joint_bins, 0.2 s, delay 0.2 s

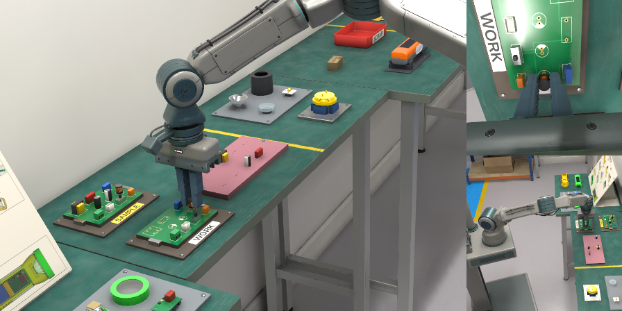R joints -150 -67 -125 77 -57 65 138, 679 -8 37, 1 -1 -100, 97 -26 1, 12. Torso joints 511. Camera 228 1155 700, 27 -86 -42, -96 -27 -7

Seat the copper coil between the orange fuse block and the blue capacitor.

128 127 128 128 128 128 128 0 128
